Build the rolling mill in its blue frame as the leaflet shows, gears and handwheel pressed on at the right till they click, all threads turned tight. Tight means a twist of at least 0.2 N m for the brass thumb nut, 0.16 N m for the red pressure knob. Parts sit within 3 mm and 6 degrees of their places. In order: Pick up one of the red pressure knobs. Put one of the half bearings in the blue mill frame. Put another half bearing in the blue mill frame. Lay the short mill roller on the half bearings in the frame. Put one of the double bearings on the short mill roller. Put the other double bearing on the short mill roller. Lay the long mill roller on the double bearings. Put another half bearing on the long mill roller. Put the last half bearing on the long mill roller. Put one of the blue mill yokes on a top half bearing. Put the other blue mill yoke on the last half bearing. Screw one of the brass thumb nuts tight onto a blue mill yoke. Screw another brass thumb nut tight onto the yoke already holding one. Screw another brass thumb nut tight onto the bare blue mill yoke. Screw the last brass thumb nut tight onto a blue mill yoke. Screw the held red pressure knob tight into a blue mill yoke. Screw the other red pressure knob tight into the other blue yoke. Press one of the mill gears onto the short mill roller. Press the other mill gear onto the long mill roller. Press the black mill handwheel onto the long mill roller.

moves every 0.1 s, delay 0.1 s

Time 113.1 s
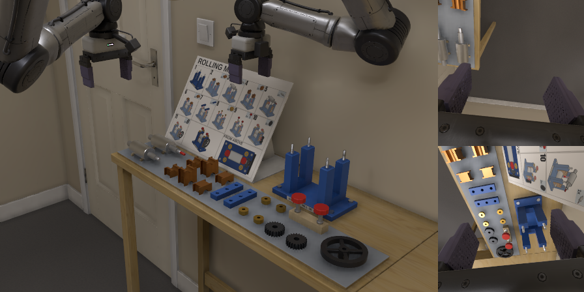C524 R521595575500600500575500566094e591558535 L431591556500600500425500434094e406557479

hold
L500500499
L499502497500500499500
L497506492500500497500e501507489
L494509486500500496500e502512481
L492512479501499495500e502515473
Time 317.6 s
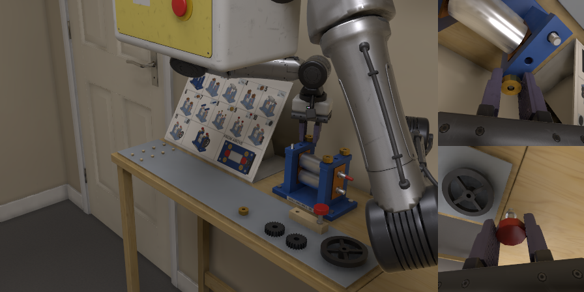C524 R586637468500600501595500468034e562591390 L560631560500600500417500555024e483577586

L501500500500553500500
L502500500500552500500e509482514
L502500500500553500500
L502500500500553500500
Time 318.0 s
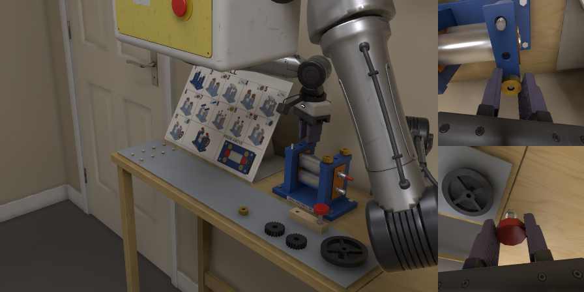C524 R586637468500600501595500468034e562591390 L560631561500600500478500598024e486571591

L502500500500552500500
L502500500500552500500
L502500499500553500500
L502500499500549500500e509484508
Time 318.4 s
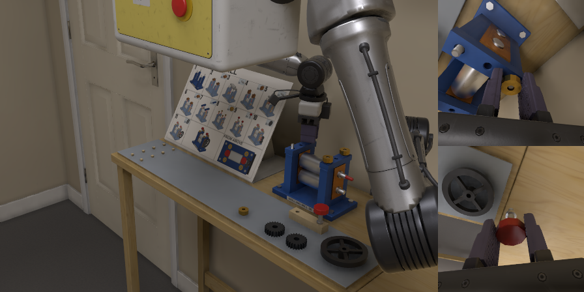C524 R586636468500600501595500468034e562591390 L560631561500600500543500590024e489566594

L501500499500531500500
L501500499500512500500
hold
hold
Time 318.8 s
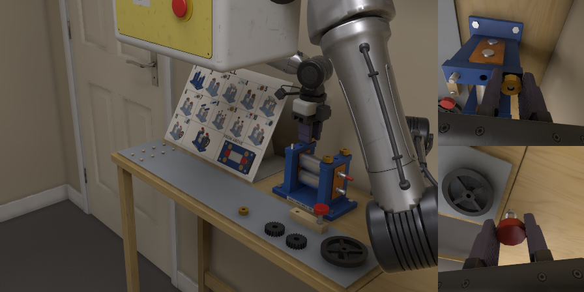C524 R586636468500600501595500468034e562591390 L560631561500600500579500561024e491562596

L501500499500500500510
L501500499500497499509
L501500499500479499500
L501500499500460500500
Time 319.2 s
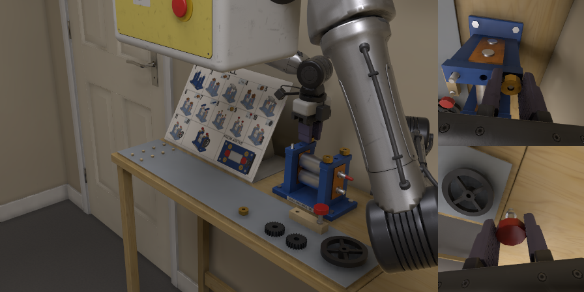C524 R586636468500600501595500468034e562591390 L560631561500600500576500564024e491562596

L501500499500450500500
L501500500500448500500
L500500500500448500500e493513492
L500500500500447500500
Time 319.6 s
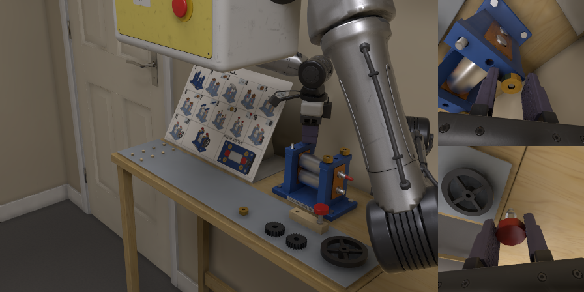C524 R586636468500600501595500468034e562591390 L561631560500600500505500600033e487569592

L500500500500448500500
L500501500500448500500
L500500500501448500500
L500500500501448500500e494514488
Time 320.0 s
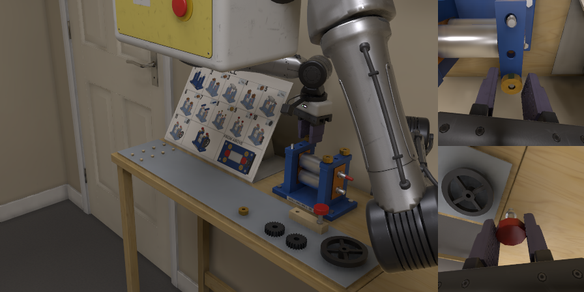C524 R586636468500600501595500468034e562591390 L561631561500600500442500581033e485574589

L500500499500448499500
L500500500500449499500
L499501500500449500500
L500500500500448500500e496515483
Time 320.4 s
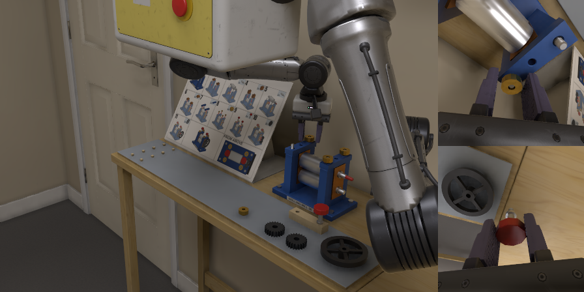C524 R586636468500600501595500468034e562591390 L561631561500600500400500509033e481583581

L500500500500448500500
L500500500500451500482
L500501499500470500500
L500500500500492500500
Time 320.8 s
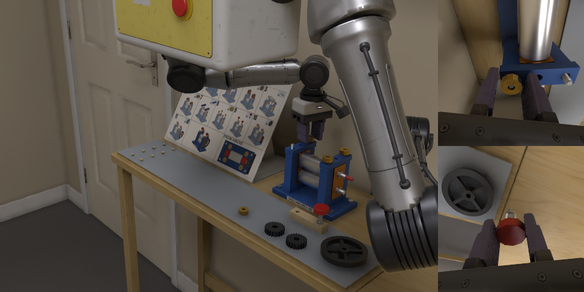C524 R586636468500600500595500468034e562591390 L561632560500600499415500447033e480588573

L501499501501517500500
L500500500501536500500e504487517
L501500500500546500500
L501500500500547500500
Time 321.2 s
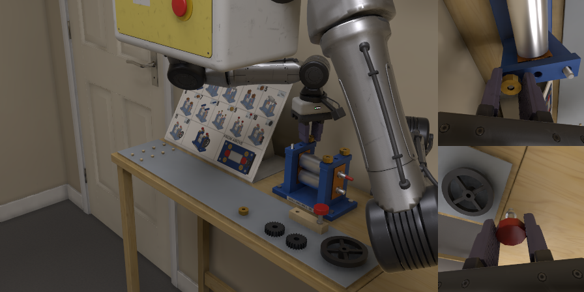C524 R586636468500600501595500468034e562591390 L560631560500600500401500486025e481584579

L501500500500547500500
L501500500500547500500
L501500500500548500500
L501500500500545500500e507484515
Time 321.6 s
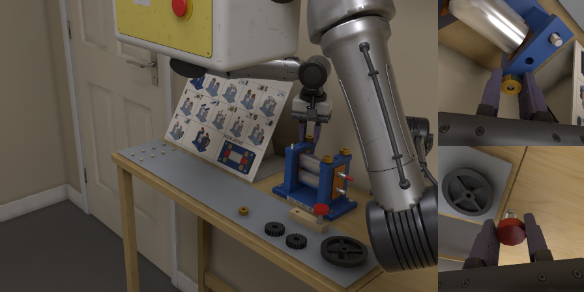C524 R586636468500600501595500468034e562591390 L560631560500600500414500551024e483579585

L501500500500529500500
hold
hold
hold
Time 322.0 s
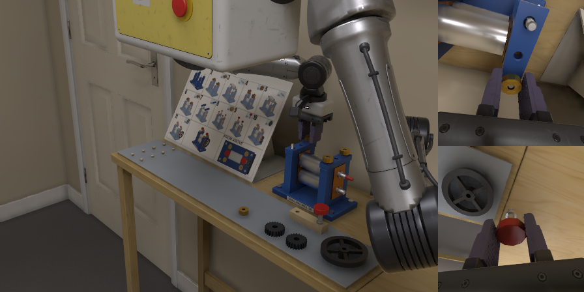C524 R586636468500600501595500468034e562591390 L561632561500600501429500571024e484576587

L501500499499521500500
L501500499499537500510
L501500500500528500500
L500499499500511500500
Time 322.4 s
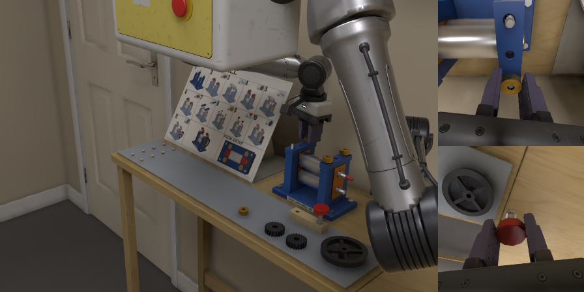C524 R586636468500600501595500468034e562591390 L561632561500600500455500589025e485574589

hold
L500500501
hold
hold
